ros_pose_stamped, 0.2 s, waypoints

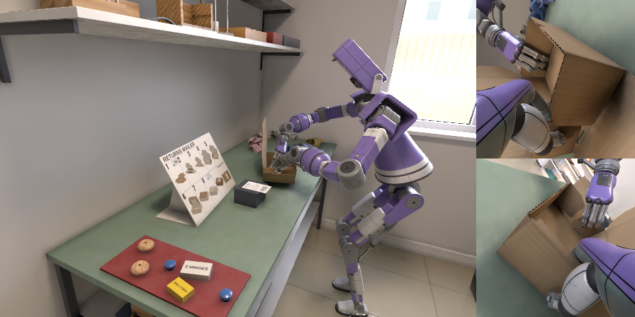R 522 -142 824, 27 1 -96, -6 100 0, 7, tips 15 40 121, 21 62 125, 4 62 124, -12 63 121. L 527 98 847, 66 5 -75, -7 100 0, 0, tips 16 -40 123, 21 -52 126, 5 -52 125, -12 -52 119. Base. Camera 431 1452 1410, 20 -92 -34, -98 -22 2
right_pose: {position: {x: 0.5218, y: -0.1422, z: 0.8241}, orientation: {x: -0.028, y: 0.990, z: 0.002, w: 0.137}}
right_gripper: {position: 0.0068}
right_thumb: {thumb_x: 0.0152, thumb_y: 0.0401, thumb_z: 0.1213}
right_index: {index_x: 0.0209, index_y: 0.0617, index_z: 0.1249}
right_middle: {middle_x: 0.0043, middle_y: 0.0622, middle_z: 0.1242}
right_ring: {ring_x: -0.0125, ring_y: 0.0626, ring_z: 0.1205}
left_pose: {position: {x: 0.5267, y: 0.0983, z: 0.8470}, orientation: {x: -0.033, y: 0.934, z: 0.015, w: 0.355}}
left_gripper: {position: 0.0000}
left_thumb: {thumb_x: 0.0156, thumb_y: -0.0405, thumb_z: 0.1235}
left_index: {index_x: 0.0211, index_y: -0.0522, index_z: 0.1255}
left_middle: {middle_x: 0.0048, middle_y: -0.0517, middle_z: 0.1249}
left_ring: {ring_x: -0.0116, ring_y: -0.0517, ring_z: 0.1190}
base: {forward: 0.0000, left: 0.0000, turn_left: 0.000}

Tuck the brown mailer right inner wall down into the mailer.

right_pose: {position: {x: 0.5221, y: -0.1412, z: 0.8272}, orientation: {x: -0.028, y: 0.990, z: 0.003, w: 0.137}}
right_gripper: {position: 0.0000}
right_thumb: {thumb_x: 0.0192, thumb_y: 0.0621, thumb_z: 0.1113}
right_index: {index_x: 0.0200, index_y: 0.0445, index_z: 0.1181}
right_middle: {middle_x: 0.0043, middle_y: 0.0539, middle_z: 0.1215}
right_ring: {ring_x: -0.0125, ring_y: 0.0586, ring_z: 0.1195}
left_pose: {position: {x: 0.5264, y: 0.0978, z: 0.8456}, orientation: {x: -0.032, y: 0.934, z: 0.015, w: 0.355}}
left_gripper: {position: 0.0004}
left_thumb: {thumb_x: 0.0171, thumb_y: -0.0729, thumb_z: 0.1063}
left_index: {index_x: 0.0188, index_y: -0.0293, index_z: 0.1135}
left_middle: {middle_x: 0.0050, middle_y: -0.0414, middle_z: 0.1190}
left_ring: {ring_x: -0.0114, ring_y: -0.0496, ring_z: 0.1180}
base: {forward: 0.0000, left: -0.0001, turn_left: 0.000}
